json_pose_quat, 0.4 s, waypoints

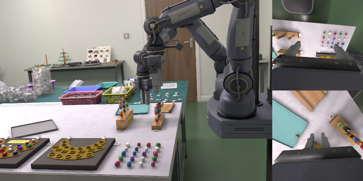R 478 5 935, 0 0 -100, -72 69 0, 23. L 363 330 1079, 0 0 -100, 0 100 0, 110. Base. Camera 208 1390 1297, 22 -95 -21, -98 -20 -8
{"right": {"position": [0.478, 0.005, 0.935], "rotation": [0.003, 0.392, -0.920, 0.001], "gripper": 0.023}, "left": {"position": [0.363, 0.330, 1.079], "rotation": [0.001, 0.000, -1.000, 0.000], "gripper": 0.110}, "base": [0.000, 0.000, 0.000]}

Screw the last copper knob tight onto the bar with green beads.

{"right": {"position": [0.530, -0.027, 0.914], "rotation": [0.003, 0.608, -0.794, -0.001]}}
